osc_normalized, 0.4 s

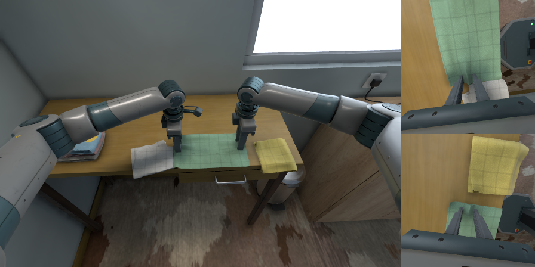R 625 -190 854, -1 -1 -100, -100 1 1, 32. L 624 62 854, 0 0 -100, -100 0 0, 29. Base. Head -3 49. Camera 133 -5 1488, 66 -3 -75, -5 -100 0

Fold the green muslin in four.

[0.040, 0.000, -0.001, 0.000, -0.010, -0.001, 0.65, 0.040, -0.001, -0.001, -0.001, 0.004, -0.001, 0.68, 0.000, 0.000, 0.000, 0.000, 0.000]
